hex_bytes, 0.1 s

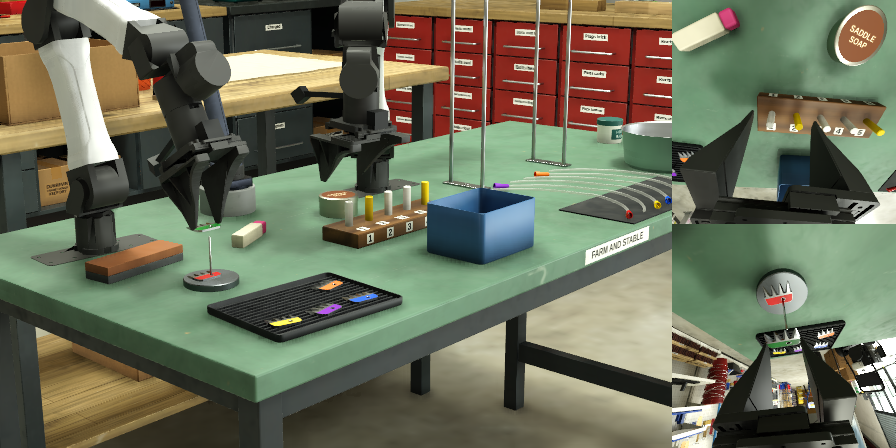R -191 393 1523, 35 86 -36, 72 0 70, 41. L 5 382 1780, -2 100 4, 77 -1 64, 75. Camera 490, 0 26 97, 100 1 0

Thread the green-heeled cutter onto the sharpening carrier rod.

83280781180180E7FD844800800800800800800000
